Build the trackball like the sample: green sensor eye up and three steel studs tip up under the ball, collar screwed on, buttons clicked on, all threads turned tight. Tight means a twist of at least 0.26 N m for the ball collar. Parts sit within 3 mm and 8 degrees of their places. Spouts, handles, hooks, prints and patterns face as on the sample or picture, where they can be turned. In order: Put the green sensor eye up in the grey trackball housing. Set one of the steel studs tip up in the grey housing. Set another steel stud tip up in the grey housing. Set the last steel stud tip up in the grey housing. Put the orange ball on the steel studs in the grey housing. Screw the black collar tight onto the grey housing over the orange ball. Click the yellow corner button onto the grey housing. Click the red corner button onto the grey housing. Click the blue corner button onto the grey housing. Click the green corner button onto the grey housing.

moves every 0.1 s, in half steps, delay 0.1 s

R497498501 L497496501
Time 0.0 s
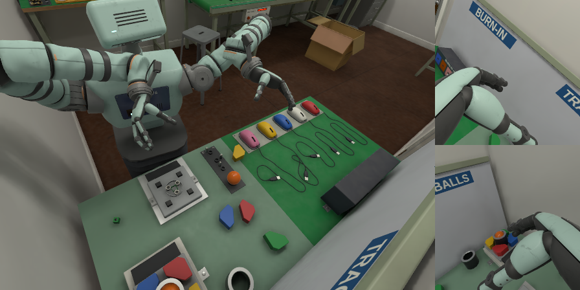C552 R478599337575552459453500412081t513490603i518589604m503590605e403554334 L550578352497519402401485500080t513510603i518411604m503411605e553575462

B498501496
B493503487
L496496505 B487506474
R494494509 B481510462
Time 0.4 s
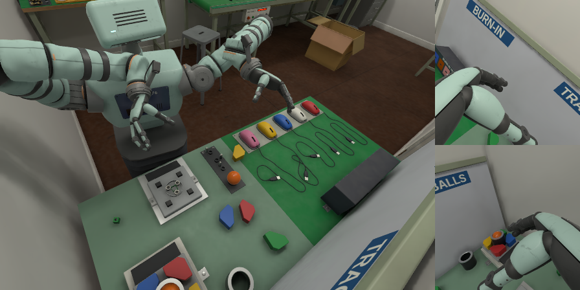C552 R475600338573553457449500414081t513490603i518589604m503590605e399554339 L547579350493520402401485504080t513510603i518411604m503411605e555575461

B475513451
B470515442
B467517434
B465519429
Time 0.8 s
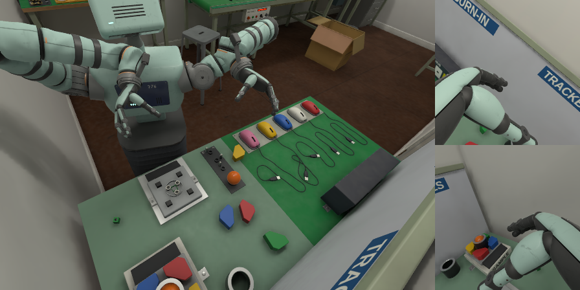C552 R460599348565552444435500424081t513490603i518589604m503590605e386554361 L533578347477519405403485521080t513510603i518411604m503411605e561575454

B463520426
B463520426
B464520428
B466519432
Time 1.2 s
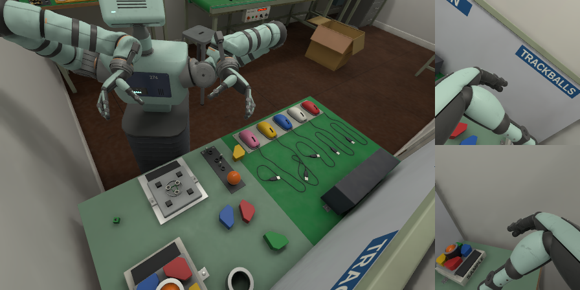C552 R445599363550552431419500441081t513490603i518589604m503590605e376554392 L516578346456519412410485542080t513510603i518411604m503411605e567575444

B469516439
B473513448
B478511457
B485508469
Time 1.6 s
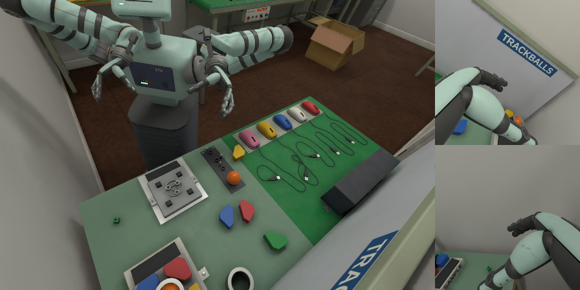C552 R436599377538552424411500455081t513490603i518589604m503590605e372555416 L504578348442519421419485556080t513510603i518411604m503411605e569575435

B491505482
hold
hold
hold
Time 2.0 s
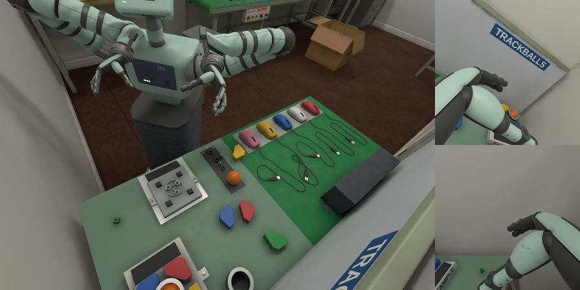C552 R435599379536553423409500458081t513490603i518589604m503590605e372555421 L501578348439519423421485559080t513510603i518411604m503411605e570575434

hold
hold
hold
hold
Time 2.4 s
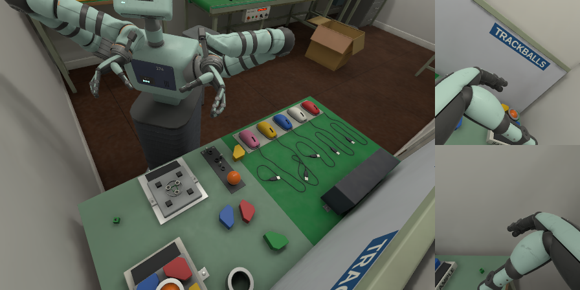C552 R435599379536552423409500458081t513490603i518589604m503590605e372554421 L501578348439519423421485559080t513510603i518411604m503411605e570575434

hold
hold
hold
R499494504 L499494504
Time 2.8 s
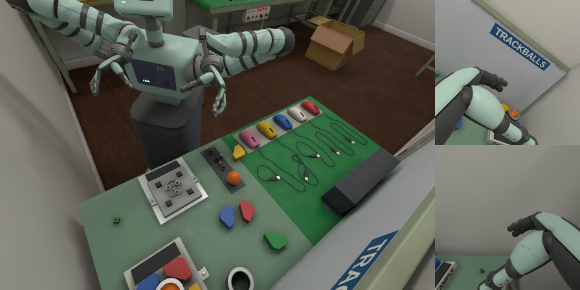C552 R435599379536553423409500458081t513490603i518589604m503590605e372554421 L501578348439519423420485559080t513510603i518411604m503411605e570575434

R500484506e503484510 L500484506e498484506
R500472506e504466517 L499470508e495464513
R499458508e503454520 L500456511e493446519
R497448507498500499500e501452520 L499448508498500499500e490438520
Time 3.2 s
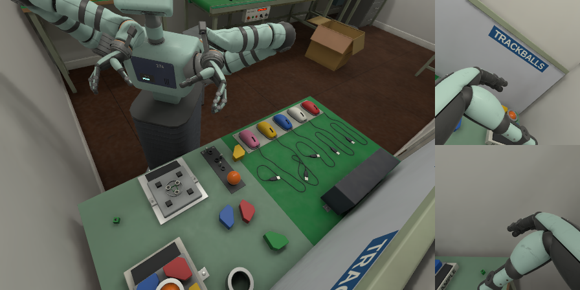C552 R435594379536552423409500458081t513490603i518589604m503590605e373548425 L501572348439519423420485559080t513510603i518411604m503411605e569568437

R496446505e500454517 L498446506e489436517
R497454501500500500500e499456513 L497452501e490440515
R498458499e502458512 L498458499e491444512
R498460499e501460509 L500460500e494448510
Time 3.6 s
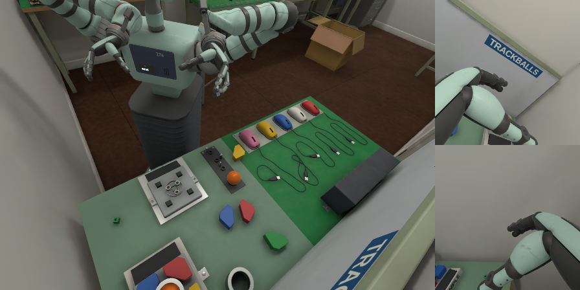C552 R435583380536552422409500458081t513490603i518589604m503590605e373537429 L501562349439519423420486559080t513510603i518411604m503411605e566555440

R497458501e501460509 L499458502e492446510
R497458503e501458509 L497458503e492446510
R497460503e501458507 L497460503e493448506
R497460503e501458507 L497458501e493448506
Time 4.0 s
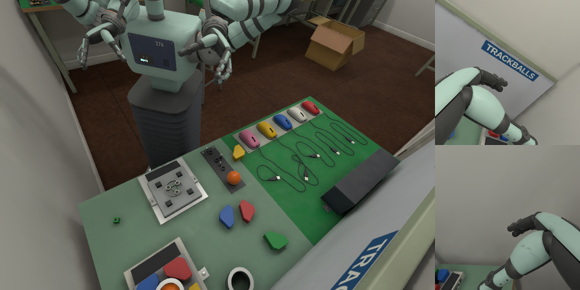C552 R435574379536552422409499458081t513490603i518589604m503590605e373528431 L501553348439519423420486559080t513510603i518411604m503411605e565543442

R497464501e504458506 L498462499502500501500e493450506
R498474499502500501500e506462502 L497472501e495454502
R498486499e504476500 L497486501e498472499
Re502492501 Le498490499
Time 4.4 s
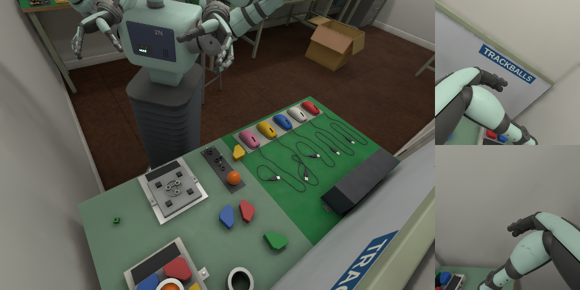C552 R435569379536553423409499458081t513490603i518589604m503590605e374520432 L501547348439519423421485559080t513510603i518411604m503411605e564533443

hold
hold
L499494504
hold
L499496504
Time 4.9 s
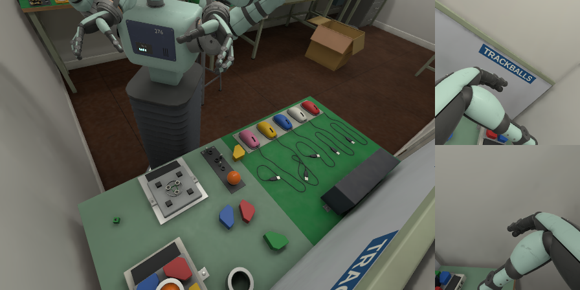C552 R435569379536553423409500458081t513490603i518589604m503590605e374520432 L501548348439519423421485559080t513510603i518411604m503411605e564534443

L502502501504502506500
L507510494511504515500
L513518488517508526500e525530491
L515526484522512537500e533542487
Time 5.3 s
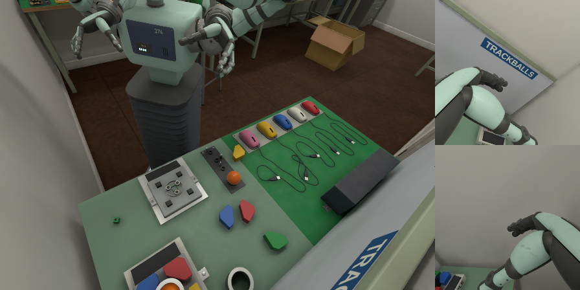C552 R435569379536553423409500458081t513490603i518589604m503590605e374520432 L503551346435518427425471560080t513510603i518411604m503411605e567538441

L512530481525514546500e538556481
L509534478527518556500e541570473
L503534475526522569500e541584467
L499528470526524581500e537596461
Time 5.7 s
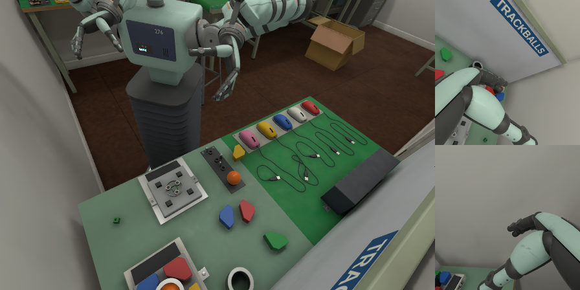C552 R435569379536553423409499458081t513490603i518589604m503590605e374520432 L505558341421500439455432558080t513510603i518411604m503411605e576553436

L496524462524524591500e529610454
L500522452523520600500e520622450
L503526439522512608500e505632444
L509540424524502613500e486636438
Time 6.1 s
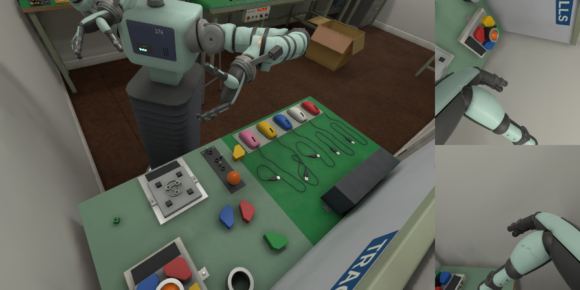C552 R435569379536553423409499458081t513490603i518589604m503590605e374520432 L506563330431451446525415546080t513510603i518411604m503410605e580579424

L511566412530494613500e467636437
L504602403541484609500
L484642401551476600500e426628438
L451678412562472587500e407620441
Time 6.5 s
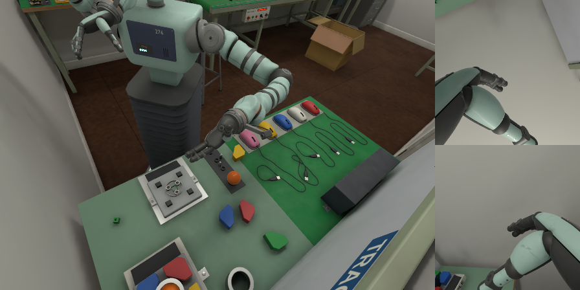C552 R435569379536553423409499458081t513490603i518589604m503590605e374520432 L508585307489436424580449531080t513510603i518411604m503410605e568609410

L422702432575472571500e397600446
L400704458582474554500e394576451
L395684482581478539500e399550455
L406654497578482527500e410526460
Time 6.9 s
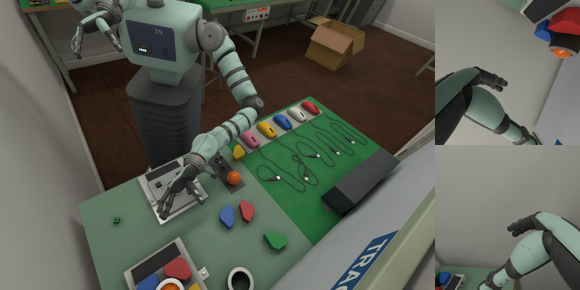C552 R435569379536553423409499458081t513490603i518589604m503590605e374520432 L489631295525491404592471526080t513510603i518411604m503410605e545627400

L421622509574488519500e422508463
L427590516569492515500e428496465
L422560518564496517500e426488464
R499498504 L409530518558500523500e422482463
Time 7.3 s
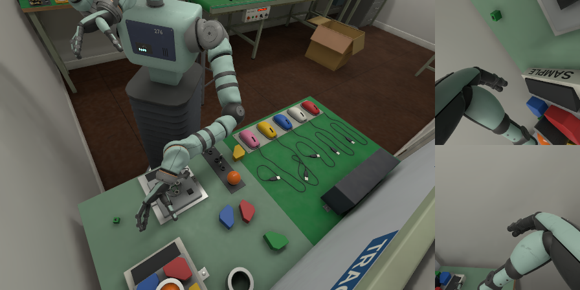C552 R435569379536553423409499458081t513490603i518589604m503590605e374520432 L472654298529544415594471518080t513510603i518411604m503410605e528628392

L396500517551502529500e417478465
L387476518545502533500e414474468
L388466522539504531500e420470474
L402466525534506529500e429472483
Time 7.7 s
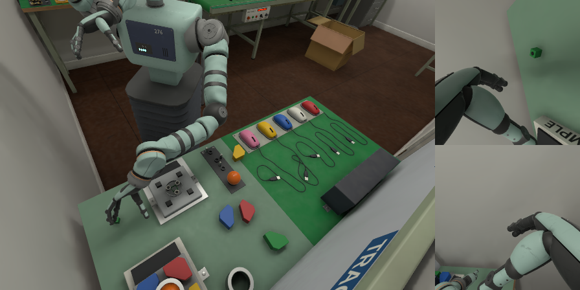C552 R434569379536553423409500458081t513490603i518589604m503590605e374520432 L448653302514575435599488508080t513510603i518411604m503410605e510623386

L424468523525506523500e446478489
L450476519516506515500e464484494
L475486514508504507500
L493492506
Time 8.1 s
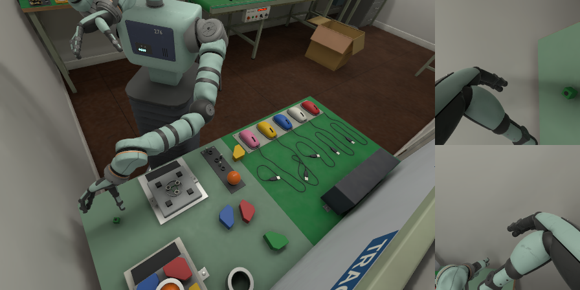C552 R434569379536553423409500458081t513490603i518589604m503590605e374520432 L435649306502584446600499503080t513510603i518411604m503410605e502620384

hold
hold
hold
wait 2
L500494504
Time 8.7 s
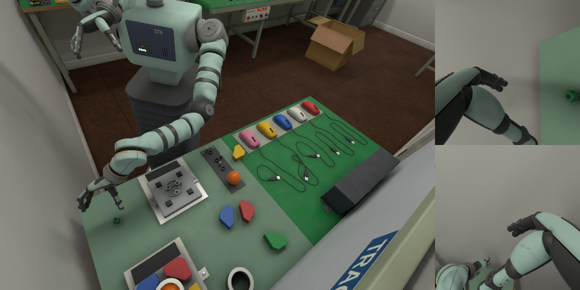C552 R434569379536553423409500458081t513490603i518589604m503590605e374520432 L435649306502584446600500503080t513510603i518411604m503410605e502620384

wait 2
L501496503
Lm500501500
Li498500500m500516499
Li497500500m500537488
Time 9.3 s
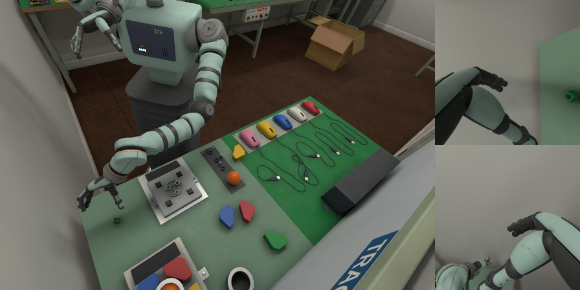C552 R434569379536553423409500458081t513490603i518589604m503590605e374520432 L435649306502584446600500503080t513510603i517411604m503415605e502620384

Li496500500m501547468
Li497500500m502535463
hold
Li499500500
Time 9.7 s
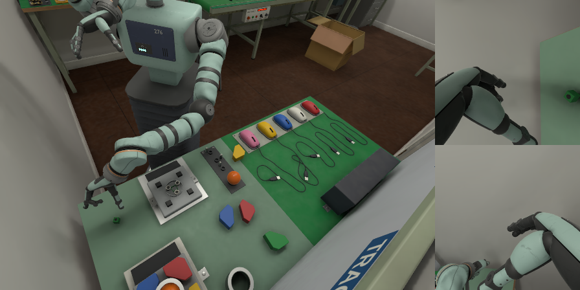C552 R434569379536553423409500458081t513490603i518589604m503590605e374520432 L435649306502584446600500503061t513510603i513411604m505463569e502620384

Lm500502494
Li500501500m500500496
L500504504t500494501i500506501
L500516504t500489501i500511501
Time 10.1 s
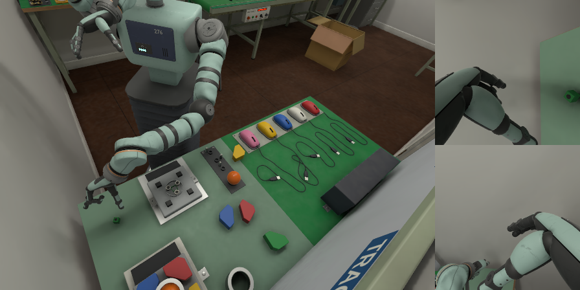C552 R434569379536553423409500458081t513490603i518589604m503590605e374520432 L435649306502584446600500503058t513509604i513414605m505464563e502620385

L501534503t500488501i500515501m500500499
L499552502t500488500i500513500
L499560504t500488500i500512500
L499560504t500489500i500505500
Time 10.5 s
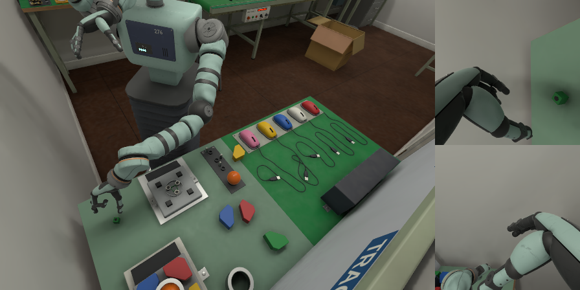C552 R434569379536553423409500458081t513490603i518589604m503590605e374520432 L435660306502584446600500503034t513494605i513431605m505464562e501623386

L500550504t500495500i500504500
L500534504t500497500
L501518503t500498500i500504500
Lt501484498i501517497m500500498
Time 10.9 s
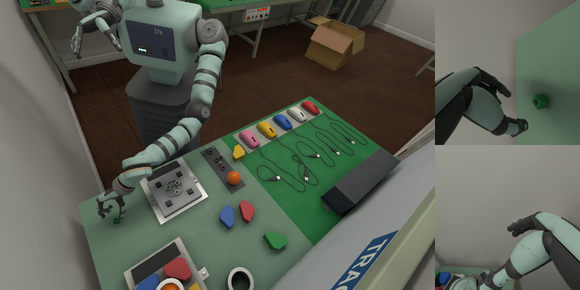C552 R434569379536553423409500458081t513490603i518589604m503590605e374520432 L435669306502584446600500503026t513488605i513435605m505464562e499625388

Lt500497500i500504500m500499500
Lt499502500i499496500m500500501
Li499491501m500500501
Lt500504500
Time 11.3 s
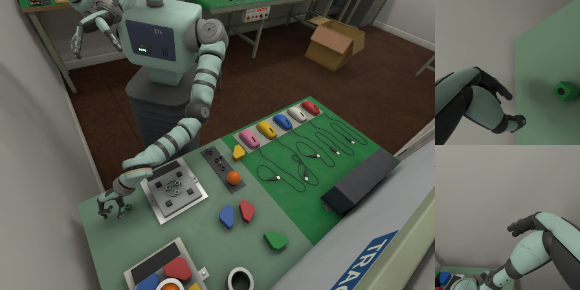C552 R434569379536553423409500458081t513490603i518589604m503590605e374520432 L435669306502584446600500503022t513485604i513437605m505463562e499625388

hold
L501492507
L507482516502500501500
L516478530
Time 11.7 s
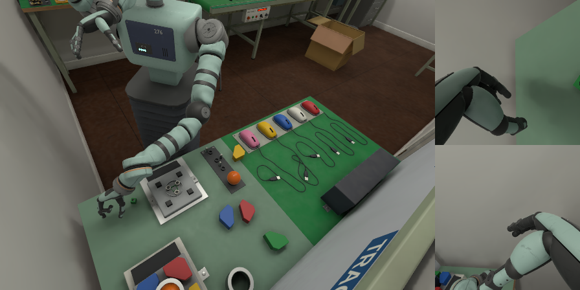C552 R434569379536553423409500458081t513490603i518589604m503590605e374520432 L435668308502585447600500503024t513486604i513435605m505463562e501626388

L529486550502502501500
L533498558
L523512544502502501500
L512516524
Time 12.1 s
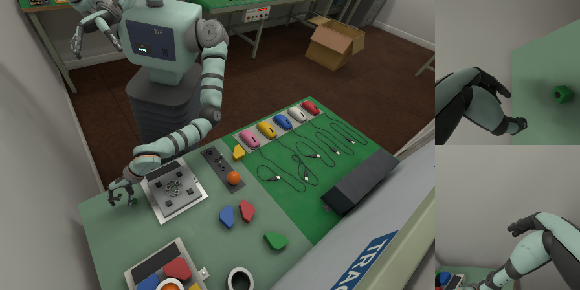C552 R435569379536553423409499458081t513490603i518589604m503590605e374520432 L441668318501585447600500502024t513486604i513435605m505463562e511634393

L504510510502500501500
hold
hold
hold
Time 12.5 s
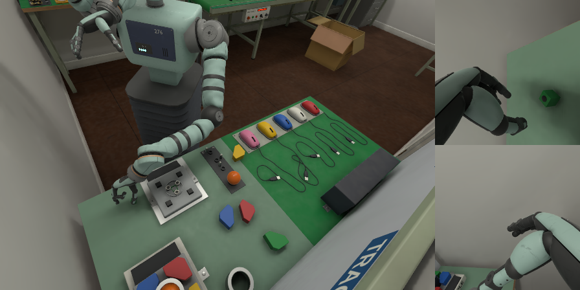C552 R434569379536553423409500458081t513490603i518589604m503590605e374520432 L442669319501586448600500502024t513486604i513435605m505463562e512635394

L506506513t500495500i500504500
L511516522500502500500i500505500
L513526527t500495500
L512532529t500496500i500505500
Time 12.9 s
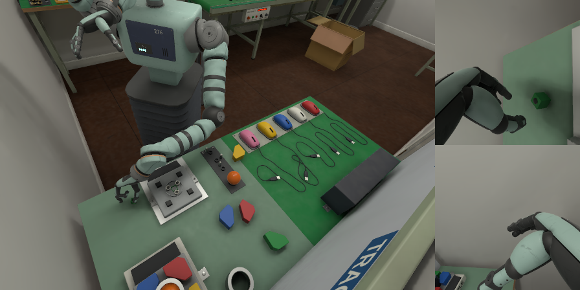C552 R435569379536553423409499458081t513490603i518589604m503590605e374520432 L443673322500586448600501501018t513482604i513439605m505463562e515637397

L510532519t500496500i500504500
L503524508t500496500i500504500
L499512504t500496500i500505500
Lt500496500
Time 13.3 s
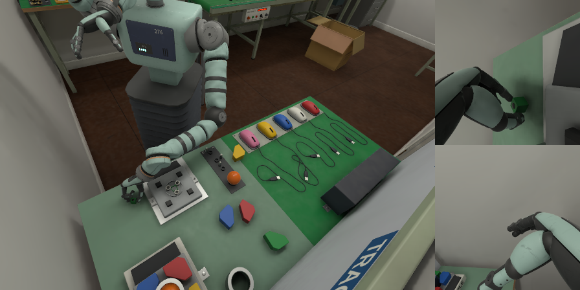C552 R435569379536553423409500458081t513490603i518589604m503590605e374520432 L445679325500586448600500501011t513478604i513444605m505463562e516640400

Lt500496500i500505500
Lt499496500i500505500
Lt499496500i500505500
Lt500499499i500502499
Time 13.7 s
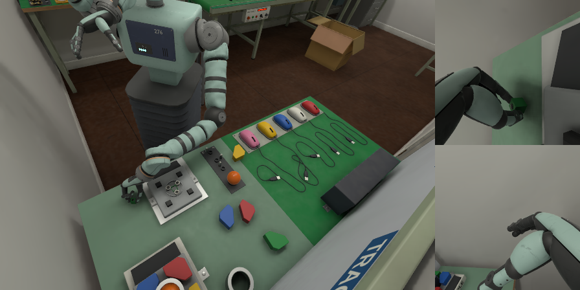C552 R435569379536553423409500458081t513490603i518589604m503590605e374520432 L445679325500586448600500501006t512475605i513448606m505463562e516640400

Lt501495498i501505498m500500498
L502498501501500498500m500500497
Lt501494499i501505499
L499496502m500500497
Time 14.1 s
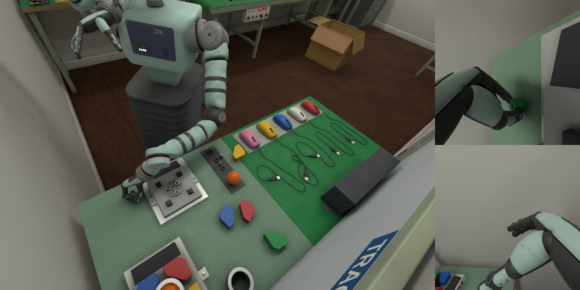C552 R434569379536553423409500458081t513490603i518589604m503590605e374520432 L445679324501586449600500501005t513474604i513449605m505463560e516640399

hold
Lm500500497
hold
L497498501
hold
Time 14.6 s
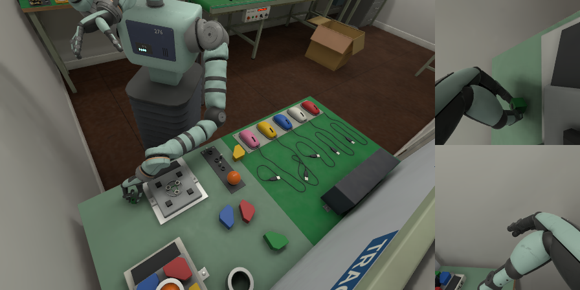C552 R435569379536553423409499458081t513490603i518589604m503590605e374520432 L445679324501586449600500501005t513474604i513449605m505463556e516640399

hold
L499480502
L505464504500498500500
L528462511500488500500
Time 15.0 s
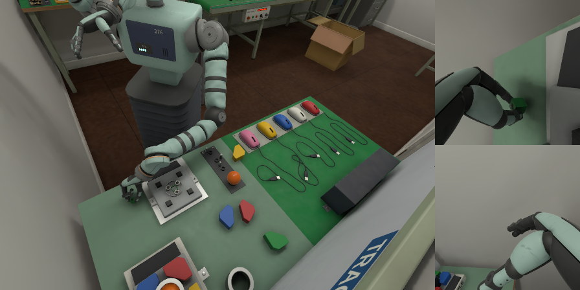C552 R434569379536553423409500458081t513490603i518589604m503590605e374520432 L445675325501586449600500502005t513474604i513449606m505463556e517639399

L553466519500476500500
L567474527500468500500
L575478528500464500500e538528545
L578480527500462500500
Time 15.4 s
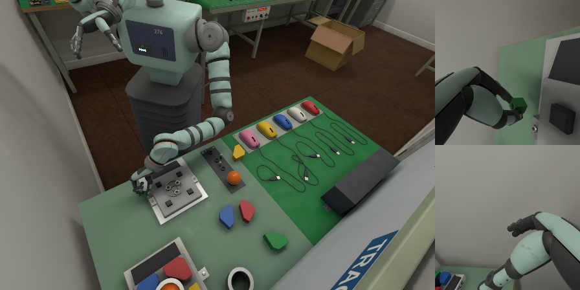C552 R435569379536553423409500458081t513490603i518589604m503590605e374520432 L459670329512586450597500524005t513474604i513449606m505463556e526644406

L575482528500462500500
L573484527500462500500
L570486524501464498500
L553498519501474498500
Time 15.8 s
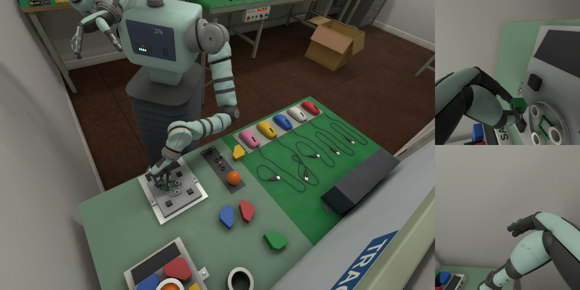C552 R435569379536553423409500458081t513490603i518589604m503590605e374520432 L476666335525586456587500550005t513474604i513449606m505463556e533648416

L532510513498484499500
L513510505
L501502503501498498500
L499498502
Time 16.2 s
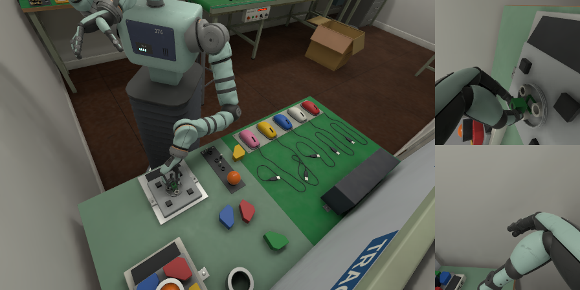C552 R435569379536553423409499458081t513490603i518589604m503590605e374520432 L480668336529586458583500556005t513474604i513449606m505463556e534650419

hold
hold
L499500502497496503500
L499502504496492505500
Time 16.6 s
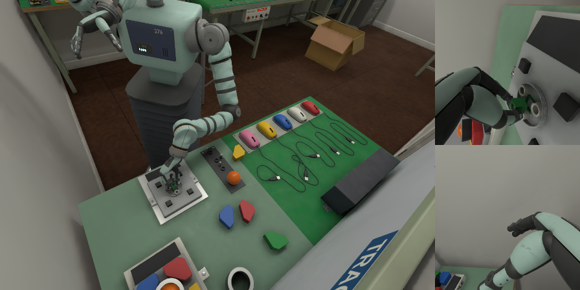C552 R435569379536553423409500458081t513490603i518589604m503590605e374520432 L480669336529586457582501557005t513474604i513449606m505463556e534650420

L499506504
L499510502499498502500
L499510502
L499506502
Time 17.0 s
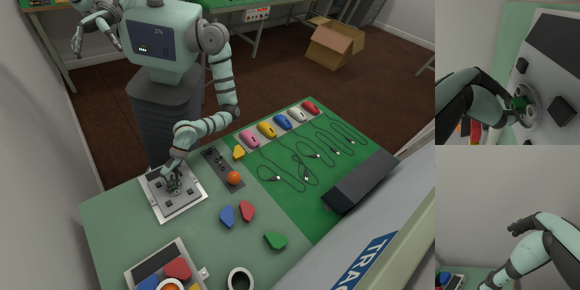C552 R435569379536553423409499458081t513490603i518589604m503590605e374520432 L480671336528586457580503559005t513474604i513449606m505463556e533651421

L499502502
Lt502494498m500500499
hold
hold
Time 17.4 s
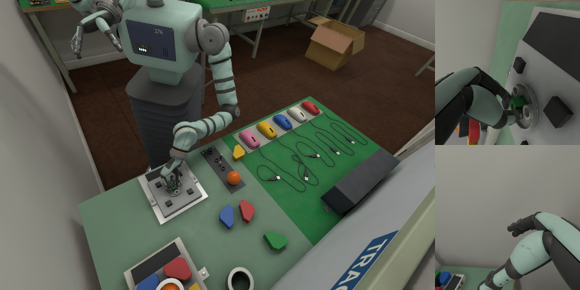C552 R435569379536553423409499458081t513490603i518589604m503590605e374520432 L480672336528586457580503559005t514474604i513449606m505463556e533651421

Lt500497499i500503499
Lt499500500i500501500m500500501
L499496502500502500500t500501500i500499500
Lt500502500i500498500
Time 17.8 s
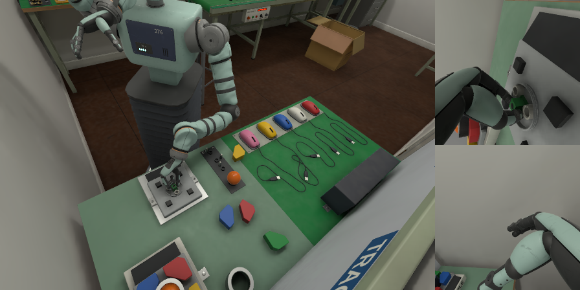C552 R435569379536553423409499458081t513490603i518589604m503590605e374520432 L480672336528586457581503559007t513475604i513448606m505463556e534651421

Lt500502500i500498500
L499494502500502500500t500503500i500497500
L499480504i500496500m500500501
L504466506m500501503
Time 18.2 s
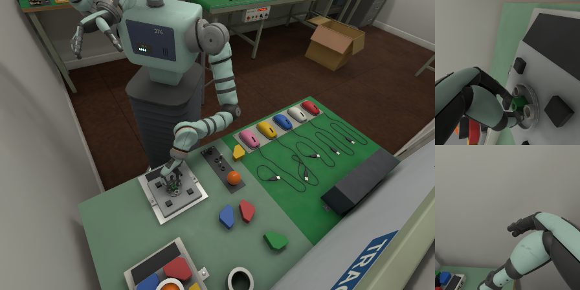C552 R435569379536553423409499458081t513490603i518589604m503590605e374520432 L480670336527586457581503558011t513478604i513445606m505463557e534650421

L528464522500510500500t499501500m500500504
L553470540500522500500m500500504
L573480555503530499500m500500502
L582490563503532499500m500500502e603460556
